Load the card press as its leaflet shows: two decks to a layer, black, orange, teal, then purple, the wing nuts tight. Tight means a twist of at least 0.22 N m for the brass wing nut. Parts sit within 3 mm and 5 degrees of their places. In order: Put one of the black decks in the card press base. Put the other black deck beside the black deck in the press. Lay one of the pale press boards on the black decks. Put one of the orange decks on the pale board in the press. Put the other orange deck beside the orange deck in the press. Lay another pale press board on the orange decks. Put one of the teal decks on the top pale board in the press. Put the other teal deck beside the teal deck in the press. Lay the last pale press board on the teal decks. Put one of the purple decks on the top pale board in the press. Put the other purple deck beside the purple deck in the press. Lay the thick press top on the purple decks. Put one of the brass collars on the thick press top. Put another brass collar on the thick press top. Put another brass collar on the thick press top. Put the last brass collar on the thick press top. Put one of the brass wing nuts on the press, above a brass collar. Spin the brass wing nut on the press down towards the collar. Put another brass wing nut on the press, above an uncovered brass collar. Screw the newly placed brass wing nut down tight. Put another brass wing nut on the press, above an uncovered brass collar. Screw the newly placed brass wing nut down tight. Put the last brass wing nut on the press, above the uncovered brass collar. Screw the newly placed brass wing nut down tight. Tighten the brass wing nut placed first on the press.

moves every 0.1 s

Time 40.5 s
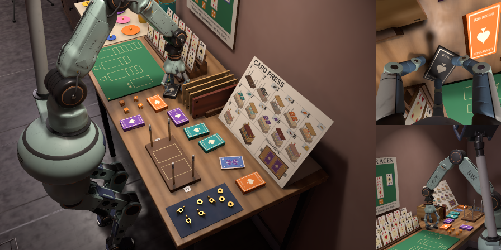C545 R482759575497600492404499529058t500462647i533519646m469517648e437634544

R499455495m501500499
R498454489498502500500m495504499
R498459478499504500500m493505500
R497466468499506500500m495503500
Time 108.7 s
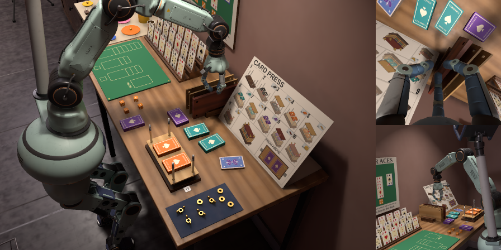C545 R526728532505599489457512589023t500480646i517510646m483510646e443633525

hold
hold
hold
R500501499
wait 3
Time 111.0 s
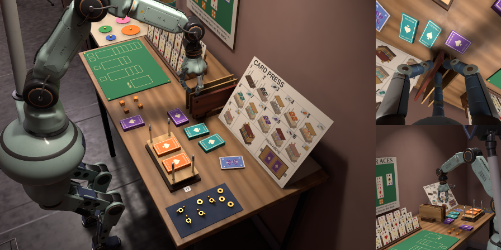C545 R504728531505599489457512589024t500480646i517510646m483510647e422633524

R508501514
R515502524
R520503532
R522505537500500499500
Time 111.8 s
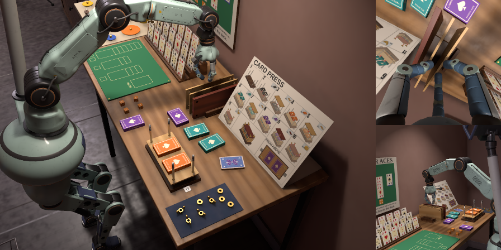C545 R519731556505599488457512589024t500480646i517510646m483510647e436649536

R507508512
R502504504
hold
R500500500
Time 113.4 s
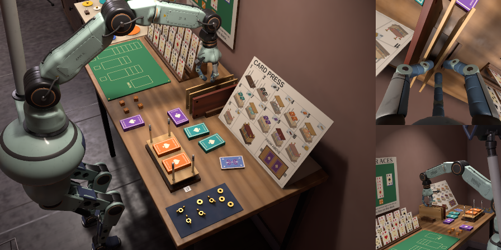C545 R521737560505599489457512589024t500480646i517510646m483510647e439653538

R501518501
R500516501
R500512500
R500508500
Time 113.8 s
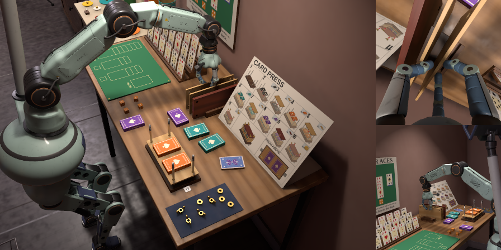C545 R522743560505599489457512589024t500480646i517510646m483510647e440656539

hold
R500501500
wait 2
Rt500504500i496498500m505497499
Rm505497499
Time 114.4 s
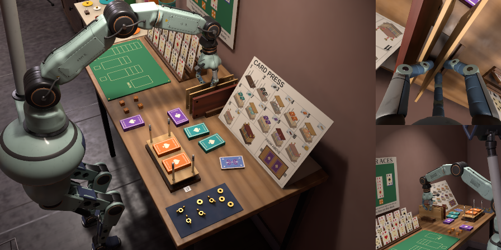C545 R522744560505599489457512589022t500481646i517509646m484510647e440656539

Rt500504500i496498500m504497500
Rt500504500i496498500m504498500
Rt500504500i496498500m504498500
Rt500504500i496498500m504498500
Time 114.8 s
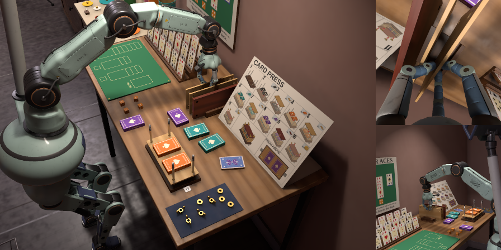C545 R522744560505599489457512589011t500486647i512507647m489507647e440656539

Rt500499500i496497500m504497500
Rt500499500i500499500m504497500
Rm505496500
Rm505496500
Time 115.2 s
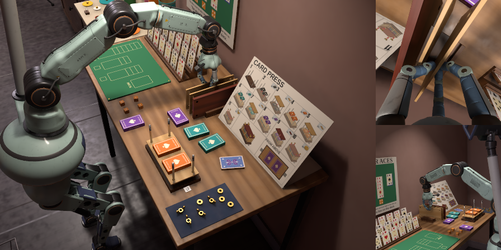C545 R522744560505599489457512589008t500485647i510506647m492505648e440656539

Rt500512494i485491491m514491490
Rt500523486i473484479m525485477
R500499500t500530480i466481469m531480466
R500494500m531481468
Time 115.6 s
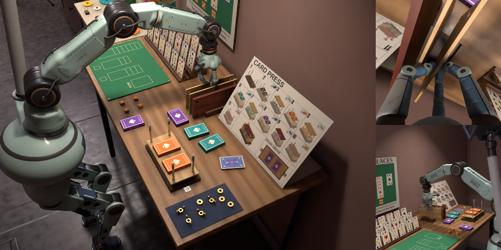C545 R522744560505599489457512589001t500487646i506504645m496504646e440656539

R500488500i469482470
R499478500
R497470502500501499500
R492462506500505496500
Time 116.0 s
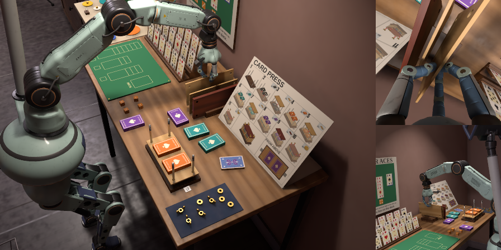C545 R521735561506599489458512590000t500489645i506504645m496504646e438653538

R487457509500510493500
R481459511501516490500
R478466511502521487500
R479475505504524486500
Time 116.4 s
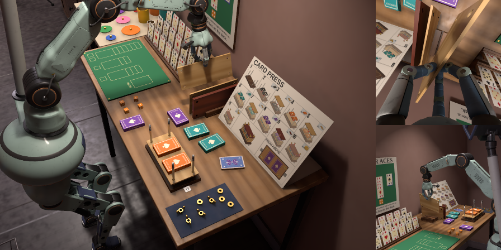C545 R514718565518598489481515597000t500489645i506504645m496504646e425639537

R482481497506527486500
R486488487507528486500t500527482i469481471
R490493480508528487500
R492497475510528488500
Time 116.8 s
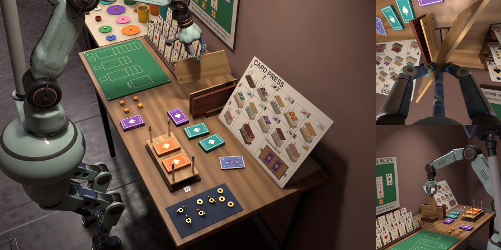C545 R508713560534593488523504597000t500488645i506504645m496504646e412628532

R493498473511528487500
R493498473512527487500
R493498475513527488500
R494499475514527488500
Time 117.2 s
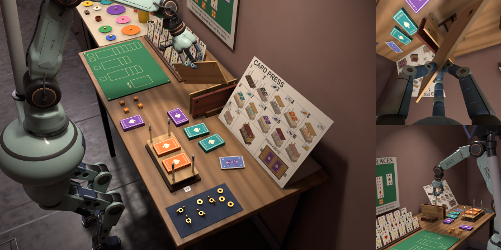C545 R506712549546588489558479578000t500488645i506504645m496504646e403622526

R494499476515526488500
R494499476517525488500
R494498475518523489500
R493500471518520489500
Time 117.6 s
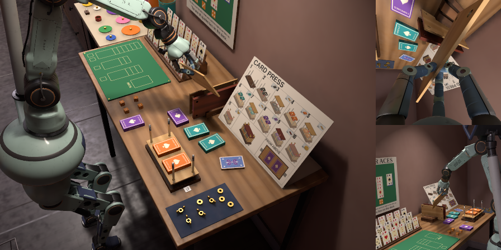C545 R503711539557582492576452544000t500488645i506504645m496504646e395618521

R491502467518517488500
R487505462518512488500
R484507457517508488500
R482510452513504487500
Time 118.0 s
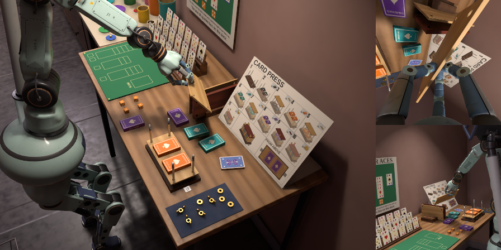C545 R498713523570572501571431513000t500488645i506504645m496504646e386615517

R480512450509501486500
R479512449506497486500
R479511449503494486500
R479512452501490486500
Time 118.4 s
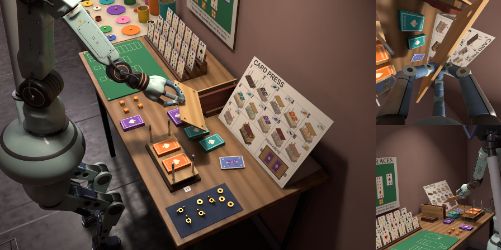C545 R490718501582556511555417507000t500488645i506504645m496504646e387615515

R479513455500488485500
R480514457503488484500
R481514458506489483500
R482513459509489481500
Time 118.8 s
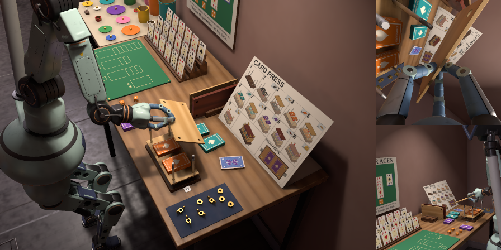C545 R481723483589535528533406510000t500488645i506504645m496504646e405622496

R483512462511490479500
R484513468510492481500
R486514476508494484500
R491512487505496489500
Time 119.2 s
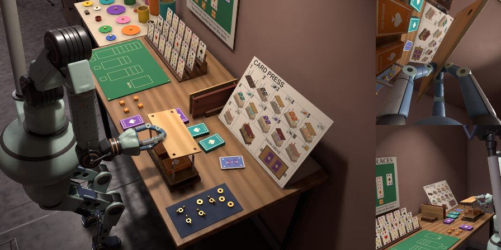C545 R474727469591505542506400498000t500488645i506504645m496504646e417640466

R496509494503498494500
R499504498
hold
hold
hold
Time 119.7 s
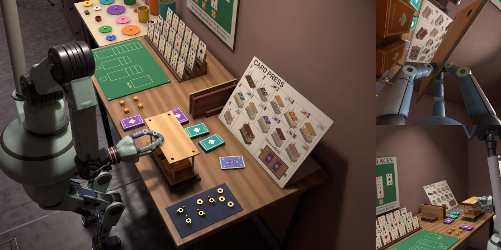C545 R473729468590499544501400496000t500488645i506504645m496504646e418645461

hold
R500502501
R500504501
R500508501500499500500
R500510500
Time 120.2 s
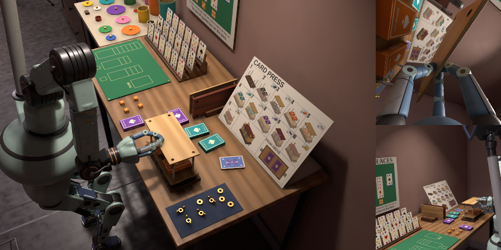C545 R473731468590499544501400496000t500488645i506504645m496504646e419647460

R500511500500499500500
R500510500
R500507500
R500505500
